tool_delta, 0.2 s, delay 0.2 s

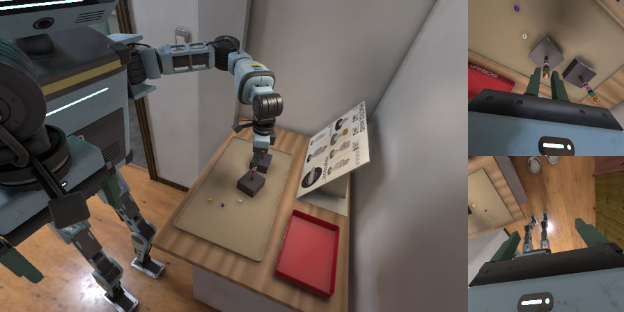R -181 308 170, 0 100 0, -46 0 -89, 110. L 131 552 613, 0 100 0, 8 0 100, 21. Base. Camera 710, 6 66 74, 100 -9 0

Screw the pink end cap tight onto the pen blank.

R500500500 L500500499500500449489 B500500500
